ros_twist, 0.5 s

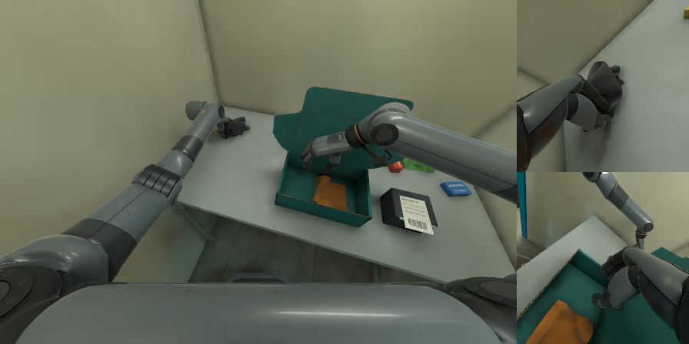R 452 -185 159, 0 0 -100, 30 96 1, 36, tips 17 21 123, 26 73 124, 6 73 125, -15 73 121. L 764 164 17, 0 -1 -100, -91 41 0, 4, tips 16 -35 124, 24 -56 125, 6 -54 125, -13 -55 121. Base. Head 0 54. Camera 121 0 597, 58 0 -81, 0 -100 0

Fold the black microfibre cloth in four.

right_twist: {linear: {x: 0.000, y: 0.000, z: 0.000}, angular: {x: 0.00, y: 0.00, z: 0.00}}
right_gripper: {position: 0.036}
right_thumb: {thumb_x: 0.000, thumb_y: 0.000, thumb_z: 0.000}
right_index: {index_x: 0.000, index_y: 0.000, index_z: 0.000}
right_middle: {middle_x: 0.000, middle_y: 0.000, middle_z: 0.000}
right_ring: {ring_x: 0.000, ring_y: 0.000, ring_z: 0.000}
left_twist: {linear: {x: 0.000, y: 0.000, z: 0.000}, angular: {x: 0.00, y: 0.00, z: 0.00}}
left_gripper: {position: 0.000}
left_thumb: {thumb_x: 0.001, thumb_y: -0.005, thumb_z: 0.000}
left_index: {index_x: -0.001, index_y: 0.009, index_z: -0.001}
left_middle: {middle_x: 0.000, middle_y: 0.006, middle_z: -0.001}
left_ring: {ring_x: 0.001, ring_y: 0.009, ring_z: 0.000}
cmd_vel: {linear: {x: 0.000, y: 0.000}, angular: {z: 0.000}}
head: {pan: 0.00, tilt: 0.00}
